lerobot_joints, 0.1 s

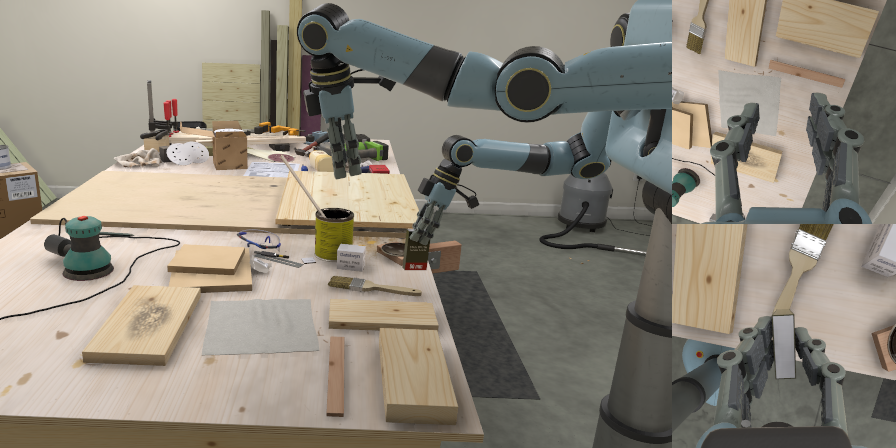R joints -8 36 107 39 -73 -3, 414 -377 144, 38 12 -92, 22 -97 -4, 18. L joints 75 -19 31 9 -112 32, 600 -7 408, -17 -19 -97, -19 97 -15, 48. Torso joints 685. Camera 605 1017 660, 1 -94 -33, -100 -2 3
{"right_j1.pos": -7.9, "right_j2.pos": 35.7, "right_j3.pos": 107.0, "right_j4.pos": 38.7, "right_j5.pos": -72.9, "right_j6.pos": -3.0, "right_grip.pos": 18, "left_j1.pos": 74.5, "left_j2.pos": -19.0, "left_j3.pos": 31.1, "left_j4.pos": 9.1, "left_j5.pos": -112.2, "left_j6.pos": 31.9, "left_grip.pos": 46, "t1.pos": 684.7}

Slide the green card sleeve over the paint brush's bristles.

{"right_j1.pos": -5.7, "right_j2.pos": 30.8, "right_j3.pos": 110.7, "right_j4.pos": 39.7, "right_j5.pos": -77.2, "right_j6.pos": -10.6, "right_grip.pos": 10, "left_j1.pos": 70.8, "left_j2.pos": -17.1, "left_j3.pos": 33.3, "left_j4.pos": 16.0, "left_j5.pos": -113.7, "left_j6.pos": 38.1, "left_grip.pos": 46, "t1.pos": 684.7}
